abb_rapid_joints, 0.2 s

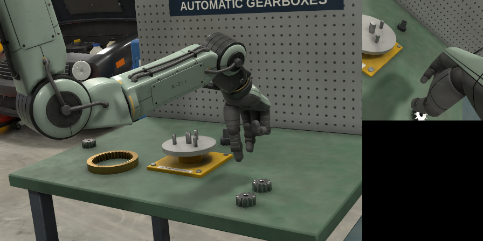R joints 23 3 99 18 -70 -29, 566 -124 83, 0 1 -100, 100 8 0, 25, tips 19 26 149, 20 87 150, 8 53 90, -13 48 80. Torso joints 788. Base. Camera -439 -682 456, 79 57 -25, 56 -82 -8
MoveAbsJ [23.1,2.6,99.4,17.9,-69.6,-29.1], vmax, fine, tool0;
g_MoveTo 24.9;
Set_thumb [19.0,25.8,148.9];
Set_index [19.9,86.6,150.3];
Set_middle [7.5,53.0,89.5];
Set_ring [-13.4,48.3,79.5];
Set_torso [788.0];
Set_base [0.0,0.0,0.0];

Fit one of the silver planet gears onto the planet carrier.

MoveAbsJ [23.9,0.8,99.4,12.7,-65.3,-20.9], vmax, fine, tool0;
g_MoveTo 32.0;
Set_thumb [19.0,20.7,148.9];
Set_index [19.1,91.6,150.3];
Set_middle [7.4,52.9,89.6];
Set_ring [-13.3,48.3,79.6];
Set_base [0.2,0.0,0.0];
